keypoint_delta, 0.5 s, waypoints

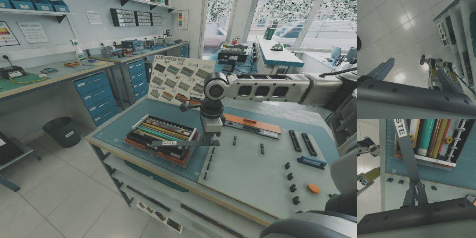R 100 340 322, 1 100 0, 0 0 100, 8. L -478 212 14, 0 100 0, 91 0 42, 110. Base. Head -25 37. Camera 433, 0 60 80, 100 0 0

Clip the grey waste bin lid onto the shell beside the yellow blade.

R393499503493500508506500491 L500500500 B500500500
